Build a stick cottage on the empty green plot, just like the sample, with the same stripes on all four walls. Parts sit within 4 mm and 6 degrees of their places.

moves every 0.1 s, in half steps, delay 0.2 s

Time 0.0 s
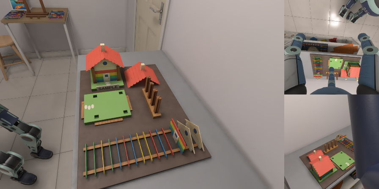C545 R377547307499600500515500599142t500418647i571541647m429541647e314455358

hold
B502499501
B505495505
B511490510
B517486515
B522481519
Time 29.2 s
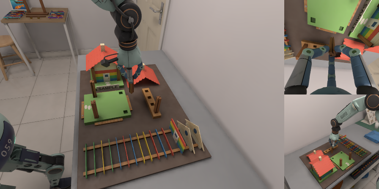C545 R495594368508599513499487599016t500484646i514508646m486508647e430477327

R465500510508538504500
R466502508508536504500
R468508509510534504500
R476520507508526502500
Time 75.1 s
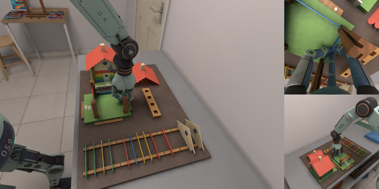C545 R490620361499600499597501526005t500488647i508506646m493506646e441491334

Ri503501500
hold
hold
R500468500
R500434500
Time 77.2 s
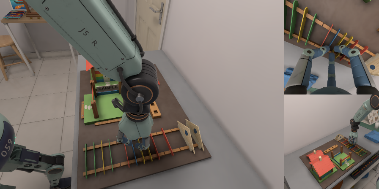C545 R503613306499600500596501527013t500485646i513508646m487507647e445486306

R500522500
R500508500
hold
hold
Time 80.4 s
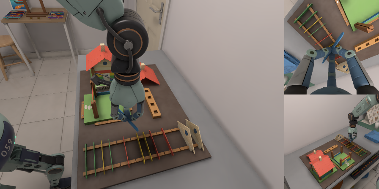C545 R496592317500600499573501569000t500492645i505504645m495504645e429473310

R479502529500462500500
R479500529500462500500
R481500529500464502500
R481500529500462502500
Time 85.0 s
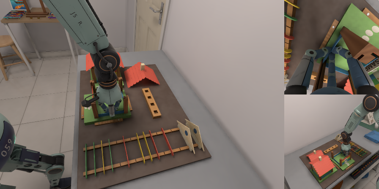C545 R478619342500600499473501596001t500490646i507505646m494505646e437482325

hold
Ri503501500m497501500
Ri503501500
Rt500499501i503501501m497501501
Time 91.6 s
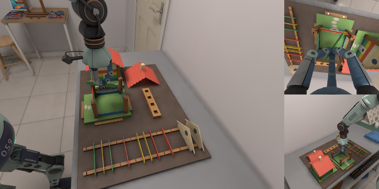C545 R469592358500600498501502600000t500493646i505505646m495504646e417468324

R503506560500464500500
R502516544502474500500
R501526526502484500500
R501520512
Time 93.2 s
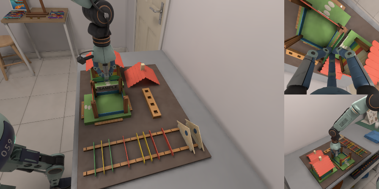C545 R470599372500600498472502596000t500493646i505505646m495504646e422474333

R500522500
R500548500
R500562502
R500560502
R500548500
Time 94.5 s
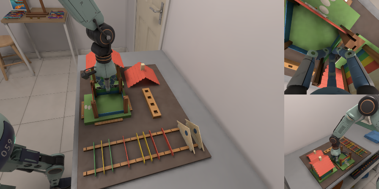C545 R470615372500600498472502596000t500493646i505505646m495504646e430483339

Rt500498500i502501500m498501500
Rt500496500i503502500m497502500
Rt500495499i505502499m495502499
Rt500494499m495502500
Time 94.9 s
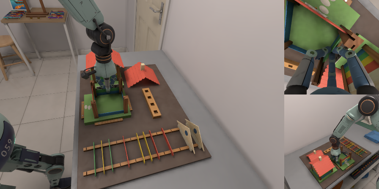C545 R470615372501600498472502596003t500490647i507506646m493506647e430482339

Rt500497500i504501501
hold
Ri502500501
Rm499500500
hold
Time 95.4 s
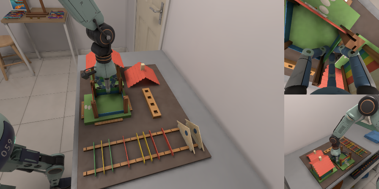C545 R470615372500600498472502596013t500485647i512507647m488508647e430483339

hold
R500470500
R500436500
R500404494500504500500
R503394480500512500500
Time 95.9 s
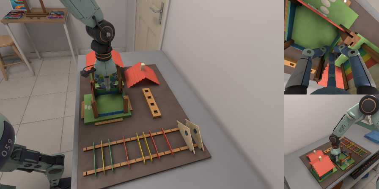C545 R470611372501600498472502596014t500485647i513507647m487508647e429481338

R513424441500538500500
R521468399500564502500
R526496379500576502500
R526504373500580500500
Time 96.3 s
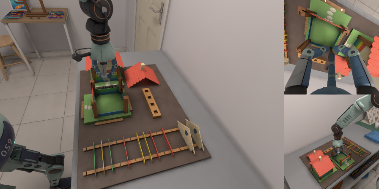C545 R472593363501600499491501600014t500485647i513507647m487508647e420471329

R526504375500580498500
R526504375500580500500
R526506375498580500500
R524510377498578500500
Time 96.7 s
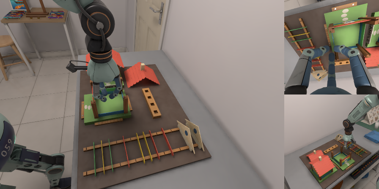C545 R478593333500600500556500583014t500485647i513507647m487508647e420468315

R523522381498576500500
R523540389498572500500
R516572423498550500500
R508598458498526500500
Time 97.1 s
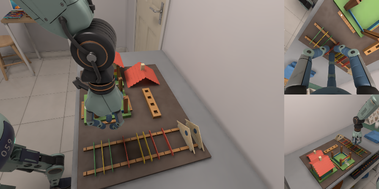C545 R482597310500600500590500545014t500485647i513507647m487508647e424468308

R503594484498510498500
R500576496
R498556500
R500540502
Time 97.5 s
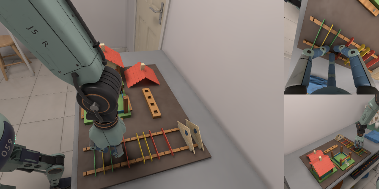C545 R484615301500600499596500527014t500485647i513507647m487508647e436478304

R500522502500500500500
hold
hold
R500500500
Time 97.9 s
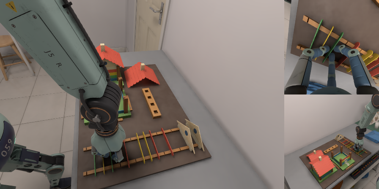C545 R484623301500600499596500527014t500485647i513507647m487508647e442483304

Rt500505500i495497500m504497500
hold
Rt500505500i495497500m505497500
Rt500505500i495497500m505497500
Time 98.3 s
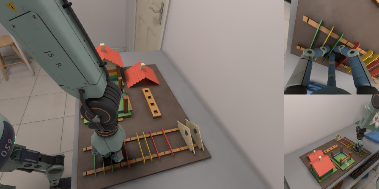C545 R484623301500600499596500527010t500487647i511506647m489507647e442483304

Rt500500499i499499500m505497500
Rt500502499i497498499m502498499
Rt500511494i486491491m512492491
Rt500521488i476486481m523486481
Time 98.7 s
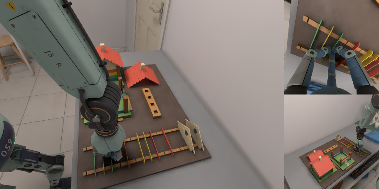C545 R484622301500600499596500527003t500489647i508505648m493505648e442483304

R500498500t500525483i470482472m529483473
R500482500i471483474m528483475
R500460500t500524484
R500432500
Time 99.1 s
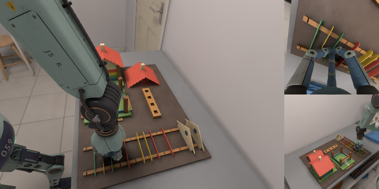C545 R484622301500600499596500527000t500492646i505504646m495504645e442483304

R500410502
R502402510
R503406526
R506426554
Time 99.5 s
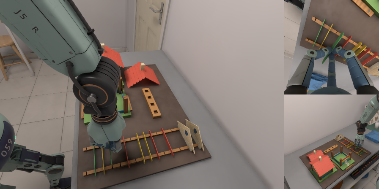C545 R484606302500600499596500527000t500492646i505504646m495504646e433475304

R508448582
R510474599
R509494603
R509502605502500502500
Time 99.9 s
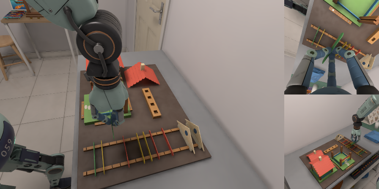C545 R485591315500600499596500527000t500492646i505504646m495504646e423468308

R509502605
R511502605
R509504605
R509504603
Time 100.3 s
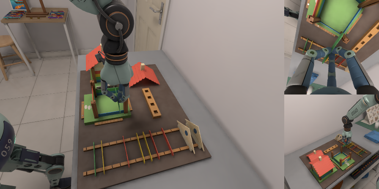C545 R487591338499600499596501527000t500492646i505504646m495504646e425471316

R508506592
R505518562
R503526530
R502518510
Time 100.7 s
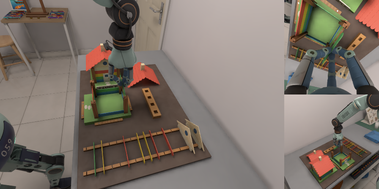C545 R489593359499600499596501527000t500492646i505504646m495504646e429476326

R500506502500500500500
hold
hold
R502504500
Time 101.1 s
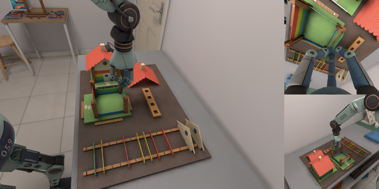C545 R489596361499600499596501527000t500492646i505504646m495504646e431478329

R502506500500498500500
R502508500
R502508500
R500508500
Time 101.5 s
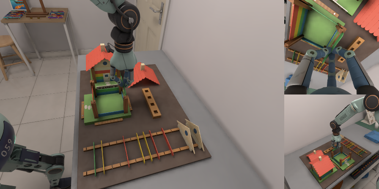C545 R490597361499600499596501528000t500492646i505504646m495504646e431479329

R500508500
R500506500
hold
hold
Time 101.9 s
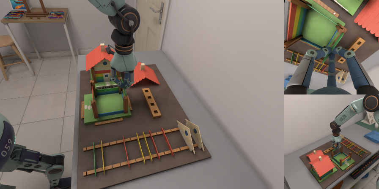C545 R490599361499600499596501528000t500492646i505504646m495504646e432480329

R500524500
R500548500
R500560500
R500560500
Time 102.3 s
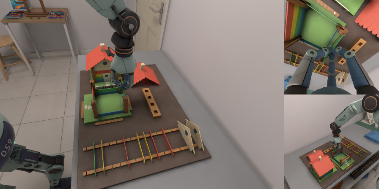C545 R490602361499600499596501528000t500492646i505504646m495504646e433481330

R500550500
R500534500
R500516500
R498504500
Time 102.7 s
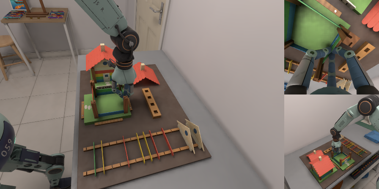C545 R490614361499600499596502528000t500492646i505504646m495504646e438487333

hold
hold
Rt500518489i478486482m522487483
Rt500506497i492495495m508495495
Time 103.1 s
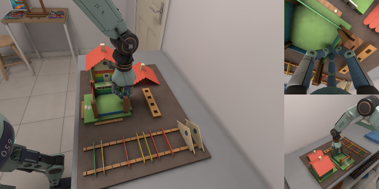C545 R490615361499600499596501528000t500492646i505504646m495504646e439488333

Rt500499500i501500500m499500500
Rt500497500i502501500m497501500
Rt500496500i504502500m496502500
Rt500495500i505503500m495502500
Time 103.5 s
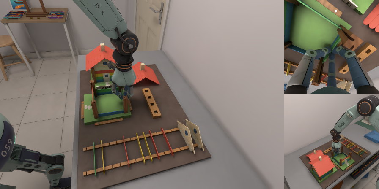C545 R490615361499600499596501528001t500490646i506505647m493505646e439488333

Rt500495500i505502500
Rt500498500m497501500
hold
Rt500501500
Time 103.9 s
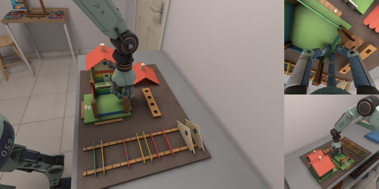C545 R490615361499600499596501528012t500484646i511507646m489507646e439488333

Ri501500500
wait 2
R500472500
R500440500
R500410496
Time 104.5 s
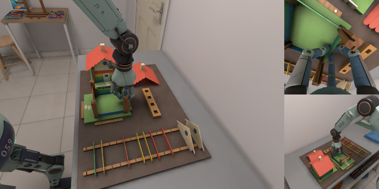C545 R490614361499600499596501528013t500485646i513507646m488507646e439488333

R497398486
R486424449
R474464411
R469490388
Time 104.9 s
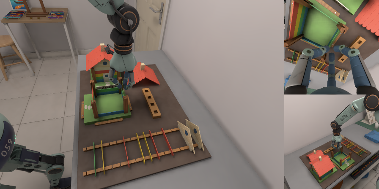C545 R489595359500600499596500528013t500485646i513507646m488507646e431479328

R467500382
R467504386
R467506384
R467506382500502500500
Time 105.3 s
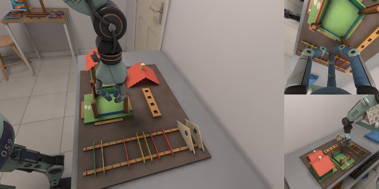C545 R482593335499600499596501528013t500485646i513507646m488507646e424470317

R469510384
R469528390498500500500
R472550403
R483576437
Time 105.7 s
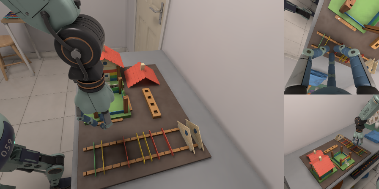C545 R475595310500600500596500527013t500485646i513507646m488507646e419466308

R491594470
R496590490
R500570498
R500550500
